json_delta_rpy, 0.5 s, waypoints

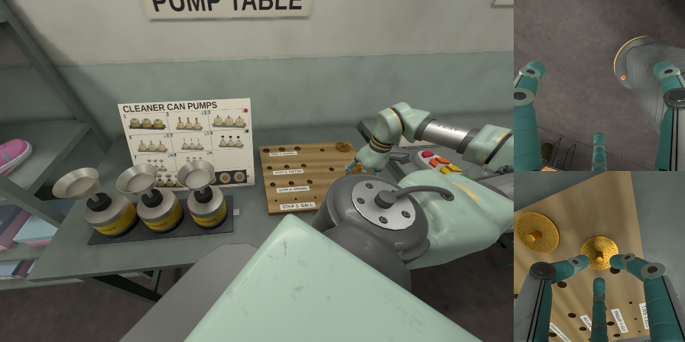R 66 -620 55, 0 0 -100, 7 100 0, 32, tips 0 -24 147, 21 12 147, -21 12 147. L 301 382 189, 0 0 -100, 33 -95 0, 142, tips 0 82 147, 71 -41 147, -71 -41 147. Base. Head -50 48. Camera 72 -61 569, 43 -52 -74, -77 -64 0

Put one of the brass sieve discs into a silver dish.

{"right": {"position": {"x": -0.1, "y": 0.3, "z": -27.2}, "grip": 0.13, "thumb": {"thumb_x": 0.0, "thumb_y": 8.5, "thumb_z": 0.0}, "index": {"index_x": -6.7, "index_y": -4.0, "index_z": 0.1}, "middle": {"middle_x": 7.2, "middle_y": -4.0, "middle_z": 0.1}}, "left": {"position": {"x": 0.4, "y": 0.4, "z": -0.3}, "rotation": {"roll": -0.1, "pitch": 0.1, "yaw": 0.0}}, "base": {"forward": 0.1, "left": 0.0, "turn_left": 0.0}}
